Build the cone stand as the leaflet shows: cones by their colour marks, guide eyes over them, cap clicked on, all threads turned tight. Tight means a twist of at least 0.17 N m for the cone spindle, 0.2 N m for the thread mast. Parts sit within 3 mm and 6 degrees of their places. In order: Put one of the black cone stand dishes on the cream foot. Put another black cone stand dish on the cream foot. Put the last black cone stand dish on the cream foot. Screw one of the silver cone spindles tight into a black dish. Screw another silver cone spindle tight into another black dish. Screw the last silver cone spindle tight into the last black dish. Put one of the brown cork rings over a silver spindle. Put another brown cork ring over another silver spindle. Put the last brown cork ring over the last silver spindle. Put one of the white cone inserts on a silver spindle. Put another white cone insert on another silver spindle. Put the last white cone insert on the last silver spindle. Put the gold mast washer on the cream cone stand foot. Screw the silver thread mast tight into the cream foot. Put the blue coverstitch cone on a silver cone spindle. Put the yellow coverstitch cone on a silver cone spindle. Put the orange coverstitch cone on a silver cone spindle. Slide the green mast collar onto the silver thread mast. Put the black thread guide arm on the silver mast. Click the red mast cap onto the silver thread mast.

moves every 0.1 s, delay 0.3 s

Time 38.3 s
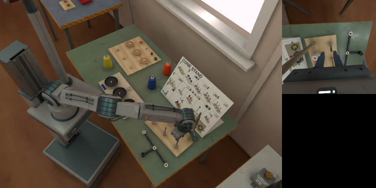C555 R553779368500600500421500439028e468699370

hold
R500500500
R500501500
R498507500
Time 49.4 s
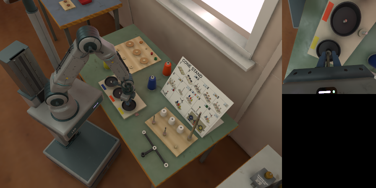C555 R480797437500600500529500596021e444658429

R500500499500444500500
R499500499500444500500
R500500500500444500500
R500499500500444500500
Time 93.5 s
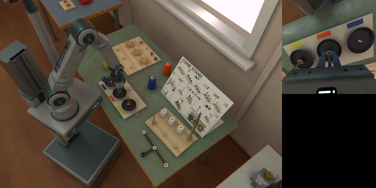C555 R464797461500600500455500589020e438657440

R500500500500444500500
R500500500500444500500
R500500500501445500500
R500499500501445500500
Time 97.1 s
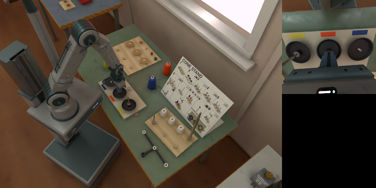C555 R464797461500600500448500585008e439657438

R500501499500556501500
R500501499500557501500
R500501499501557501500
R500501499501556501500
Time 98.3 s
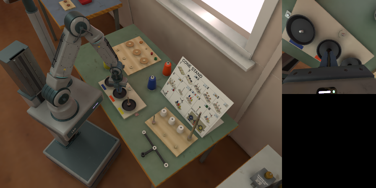C555 R464797461500600500596499473008e427658456

hold
R500500499
hold
hold
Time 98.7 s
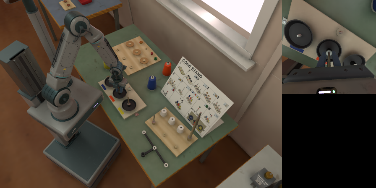C555 R464798460500600500594500466021e427659458

hold
R500500500501483500509
R500500500501466499500
R500500500500453499500
R499500500500447500500
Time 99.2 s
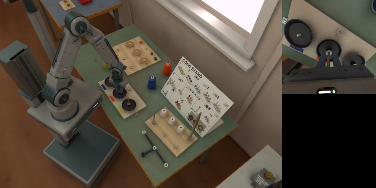C555 R464798460500600500594500466021e427659457

R500501500500444500500
R500501500500444500500
R500500500500444499500
R500500500501444499500
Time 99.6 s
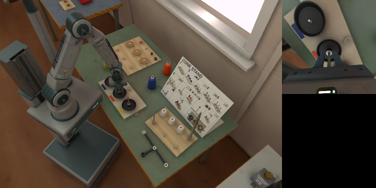C555 R464798461500600500596500528030e430658452

R500501500501444500500
R500501500500444500500
R500500500500444500500
R499500500500444500500
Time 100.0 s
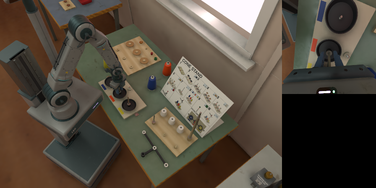C555 R464798461500600500545500590030e435657446

R500501499500444499500
R500501500500444499500
R500500500500444500500
R500500500500444500500
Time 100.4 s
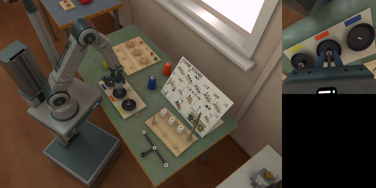C555 R464798461500600500464500593030e439657440

R500501500500445500500
R500501500500445499500
R500500500500444499500
R500500500500444500500
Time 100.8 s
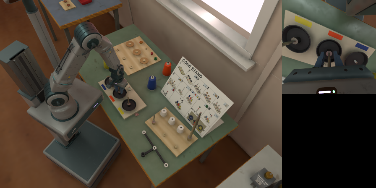C555 R464799461500600500407500537030e443658434

R500501500500444500500
R500501500500444500500
R499500500500444500500
R500500500500445500500
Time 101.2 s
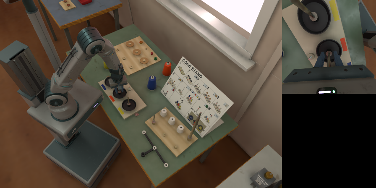C555 R464799461500600500410500457030e448660428

R500501500500450499500
R500501500500459499500
R500502500500475500500
R500504500
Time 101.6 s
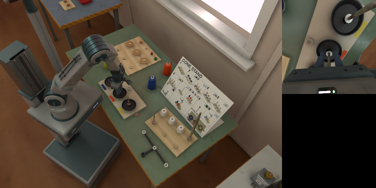C555 R464799461500600500470500405030e453663420

hold
hold
R500501500500500500470
hold
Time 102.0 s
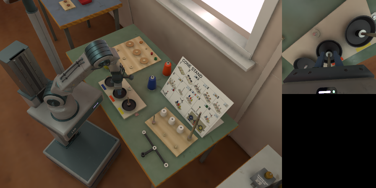C555 R464800461500600500510500400030e456666417

hold
hold
hold
hold
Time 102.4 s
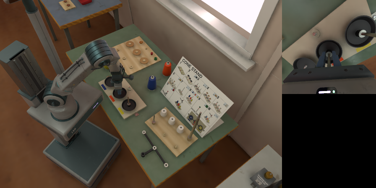C555 R464800461500600500510500400021e456666417

R500501500501516500500
R500501500501532500500
R500501500500545500500e489492518
R500501500500553500500
R500501500500557500500
R500501500500557500500
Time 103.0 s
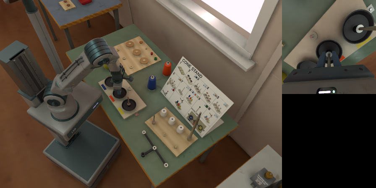C555 R464800461500600500488500401021e455665419

R500501500500557500500
R500501500500557500500
R500501501500558500500
R500501501501558500500
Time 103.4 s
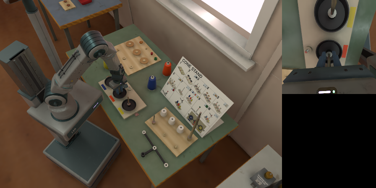C555 R464800461500600500421500438021e449662427

R500501501501557500500
R500501500500557500500
R500501500500557501500
R500501500500557501500
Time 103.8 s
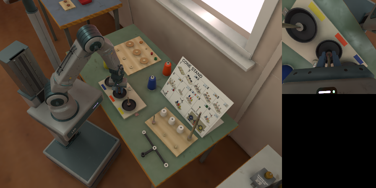C555 R464800461500600500401500516021e445660434

R500501500500557500500
R500501500500557500500
R499501500500558501500
R499501500500556501500
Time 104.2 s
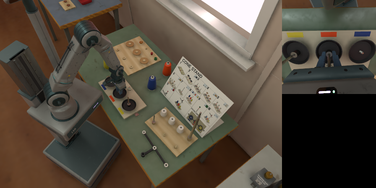C555 R464800461500600500454500589021e440659442

R499501500500549501500
R499501500500541501500
R500501500500530500500
R500501500500521500500
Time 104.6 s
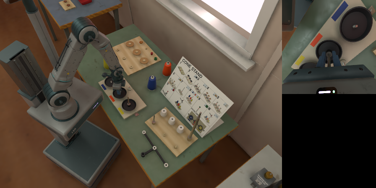C555 R464800461500600500523500597021e437659446

R500501500500518500500
R500501500500517501500
R500501500500516501500
R500501500500516500500
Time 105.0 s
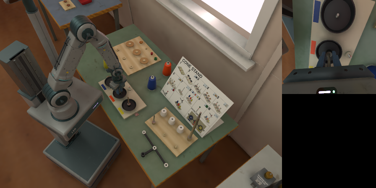C555 R464800461500600500564500577021e435659449

R500501500500517500500
R500501499500517500500
R500501499500517500500
R500501499500516500500
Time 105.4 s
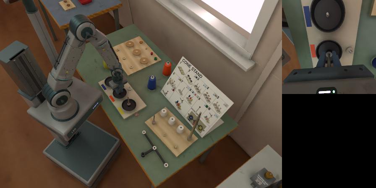C555 R464800461500600500581500559021e434659451

R499501500500512500500
R499501500500508500500
R499501500500506501500
R500501499500505501500
